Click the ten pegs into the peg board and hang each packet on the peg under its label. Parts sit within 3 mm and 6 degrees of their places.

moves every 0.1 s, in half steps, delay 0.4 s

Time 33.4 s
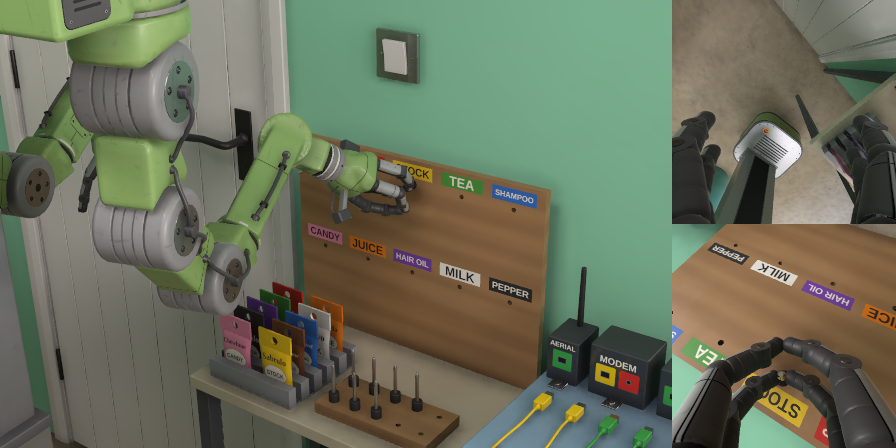C524 R523677666572556540432550553000t518494646i518507646m482508646r482489645e452663572 L401688700500600500599500511126t518574647i518426647m482426647r482574647e374653634

R501496501
R498496496
R498496496
R497496497
hold
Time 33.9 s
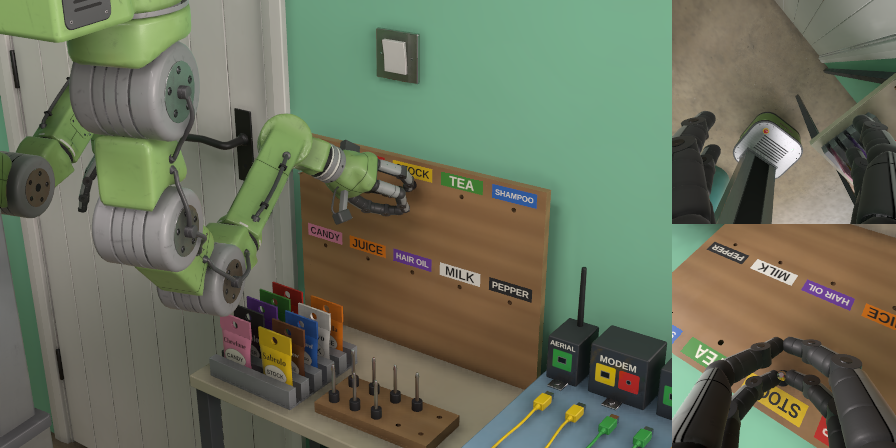C524 R523677666572556541432550553000t518494646i518507646m482508646r482489646e452664571 L401688701500600500599500511126t518574647i518426647m482426647r482574647e374653635

hold
R485498478
R469498456497500500500t500499499i500499499m500498499r500503499
R455508430490494499500t500495500i500505500m500503499r500498500
R455516419480488498500t500492500i500508500m500507500r500495500
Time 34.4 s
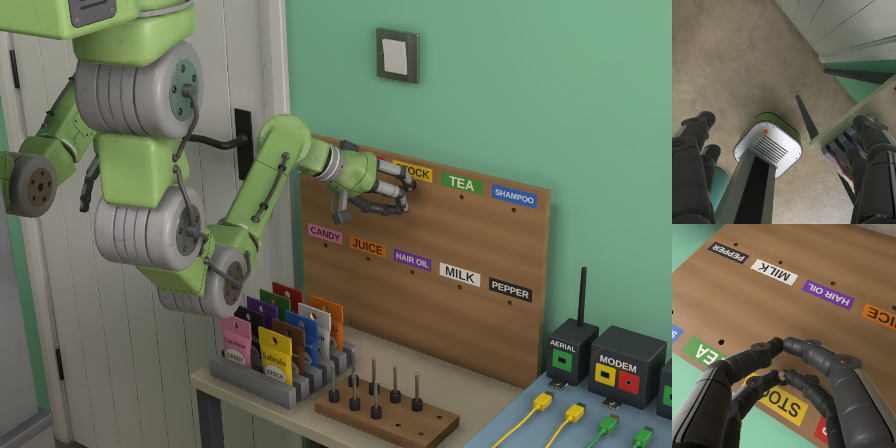C524 R523676666573555541432550553000t518494646i518507646m482508647r482489646e452664571 L402688701500600500599500511126t518574647i518426647m482426647r482574647e374653634

R478532426464476498500t500493501i500508501m500507500
R506544446449466497500i500506501
R522554458440460497500
R524556462439460496500t500499500m500501500
R521556459439460496500
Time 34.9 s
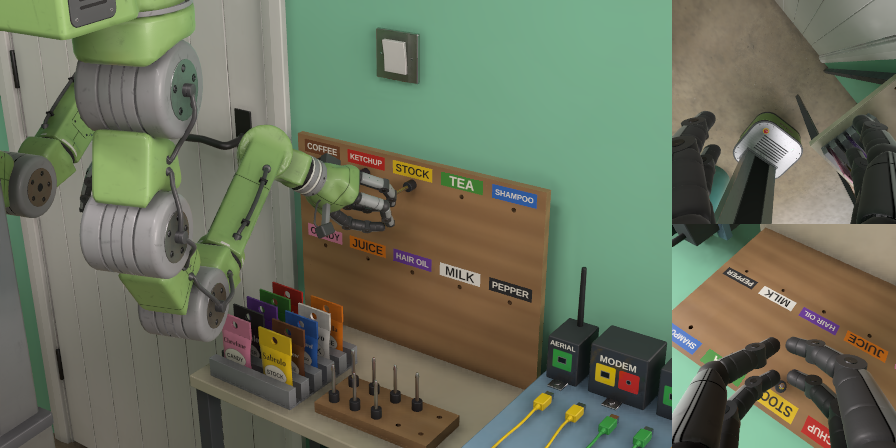C524 R514680651570560539428557540010t518486646i518513646m482513646r482486646e447666557 L401688701500600500599500511126t518574647i518426647m482426647r482574647e374653634

R519554455437460495500
R519552455439460496500
R520552456439458496500
R519552458439458496500
R519554458439460496500
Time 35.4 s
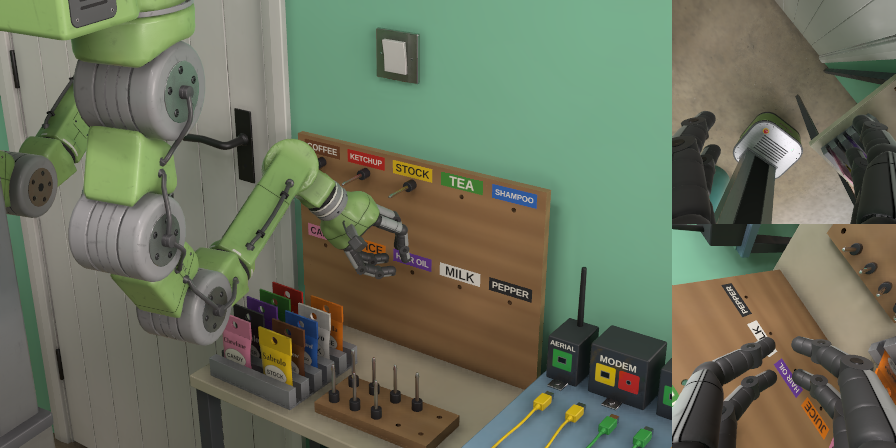C524 R519693641561575527426565486015t518485647i518515647m482516647r482485646e448665556 L402688701500600500599500511126t518574647i518426647m482426647r482574647e374653634

R519554461440460495500
R519554461440460495500
R518554459440460495500
R518552459442460496500
R514544467452468497500
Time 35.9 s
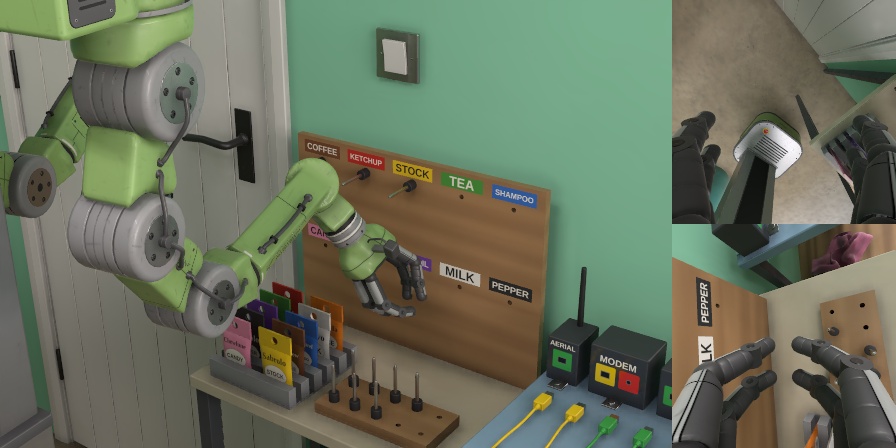C524 R524707630557582506444544430015t518485647i518515647m482516647r482484646e450664559 L402688701500600500599500511126t518574647i518426647m482426647r482574647e374653634

R509532475464476498500
R504514487481488497500
R501506493
R500498497500500500500
hold
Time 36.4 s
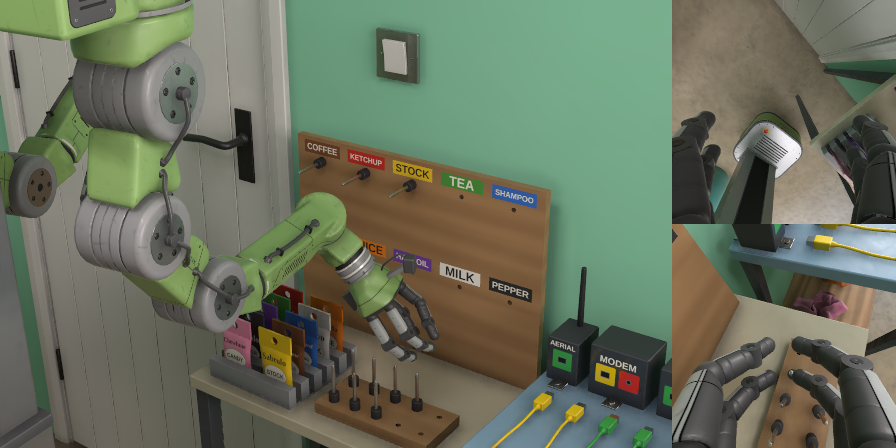C524 R529720620561578486472505404015t518485647i518515647m482516647r482484646e452663562 L401688701500600500599500511126t518574647i518426647m482426647r482574647e374653634

R499498499
R499504499
R499520499
R500538497
R501554499
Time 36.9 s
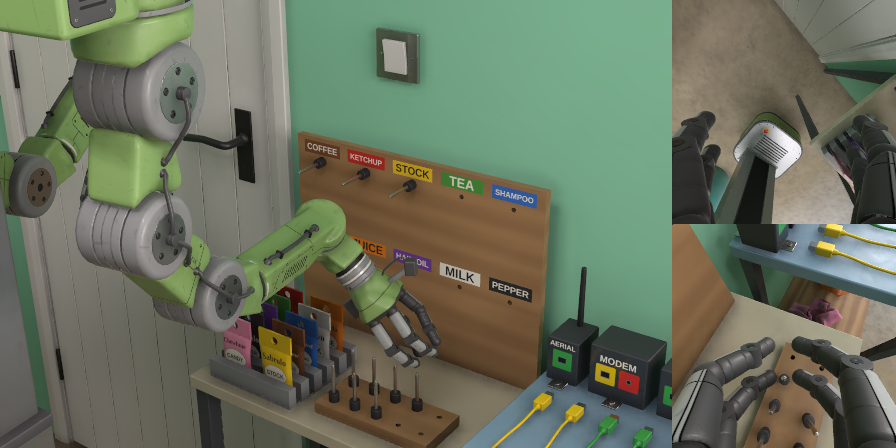C524 R529721619562577484476500403015t518485647i518515647m482516647r482484646e452664562 L401688701500600500599500511126t518574647i518426647m482426647r482574647e374653634

R501562499
R500560500
R499550499
R499528499
hold
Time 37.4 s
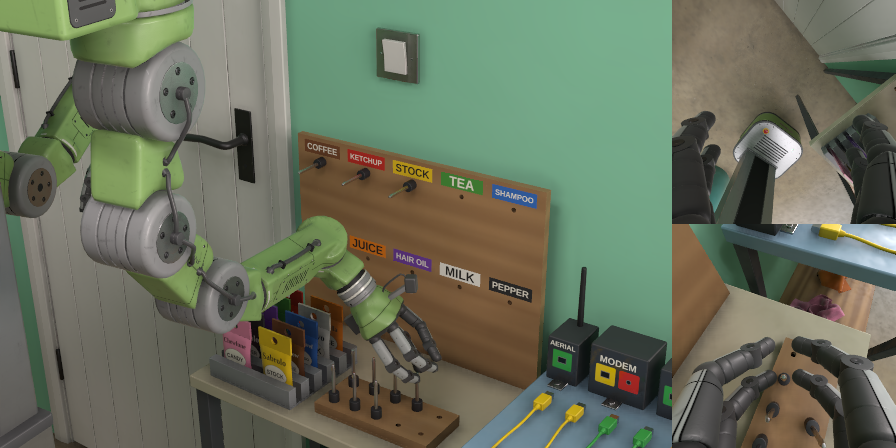C524 R529732619562576484475499403015t518485647i518515647m482516647r482484646e453665564 L401688701500600500599500511126t518574647i518426647m482426647r482574647e374653634

hold
hold
hold
Rt500503500i500497500m500497500r500503500
Rt500505500i500495500m500495500r500505500
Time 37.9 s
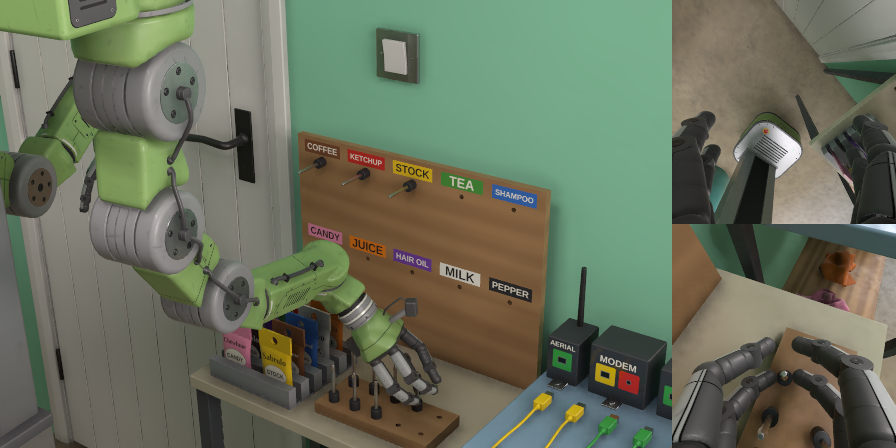C524 R529739619562576484476500403015t518485647i518515647m482516647r482484646e454666566 L401688701500600500599500511126t518574647i518426647m482426647r482574647e374653634

Rt500505500i500495500m500495500
Rt500505500i500495500m500495500r500505500
Rt500505500i500494500m500495500r500505500
Rt500505500m500495500r500505500
Rt500501499i500498499m500498499r500501499
Rt500503498i500495497m500493497r500507497
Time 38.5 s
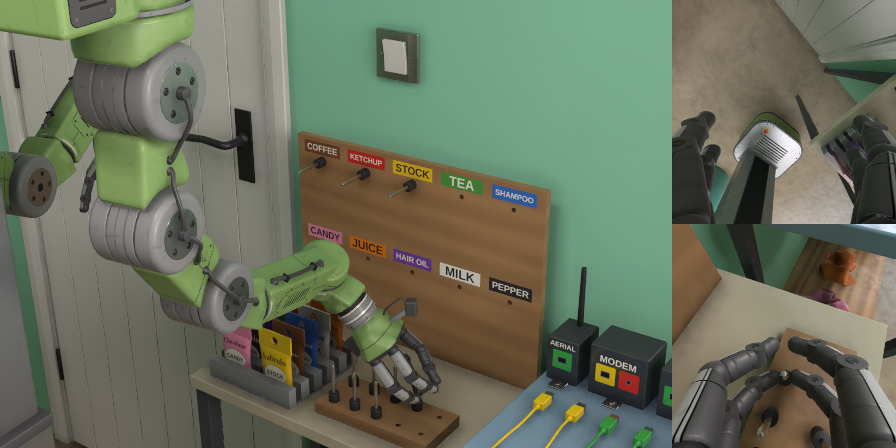C524 R529739619562577484476500403005t518490647i518511647m482511647r482489647e454666566 L402688701500600500599500511126t518574647i518426647m482426647r482574647e374653634

Rt500507496i500488493m500486493r500513493
Rt500512494i500482491m500480490r500520490
R499496499t500505497i500492496m500489495r500511495
R499480499t500501499i500498499m500496498r500504498
R499460499t500500499i500499499
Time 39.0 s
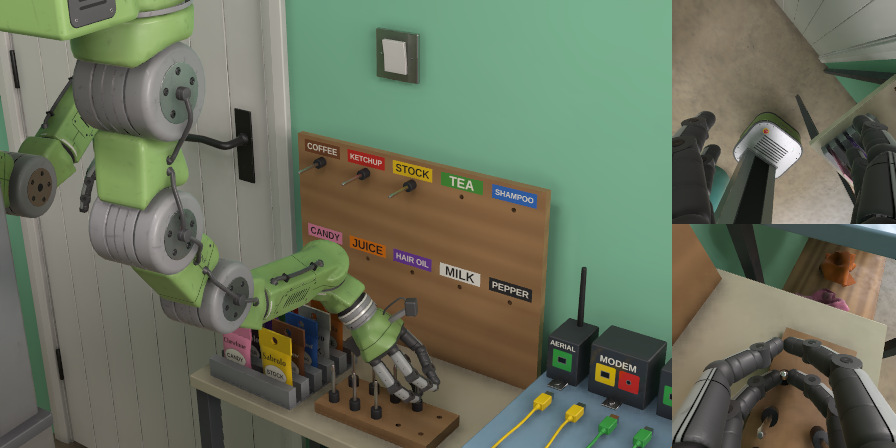C524 R529739619562577484476500403000t518494646i518506646m482509647r482491646e454666565 L402688701500600500599500511126t518574647i518426647m482426647r482574647e374653634

R500428500506504500500
R500408503513508501500i500498499
R503410511531520501500t500501500
R505426515548532503500
R507438519555538504500
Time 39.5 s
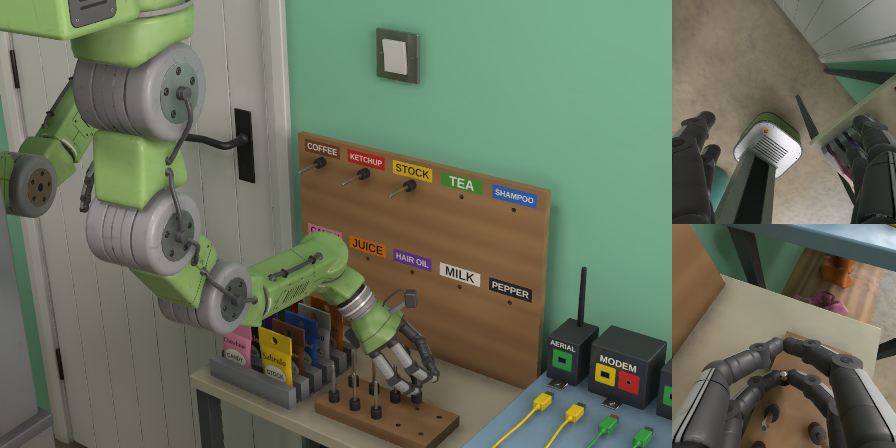C524 R529731619562577485475501403000t518493645i518506645m482509646r482491646e453665564 L402688701500600500599500511126t518574647i518426647m482426647r482574647e374653634

R505442521557540506500t500502499i500497499
R505442521558540504500
R504442520557538503500
R504444520557538503500t500502500
R502444518557538506500
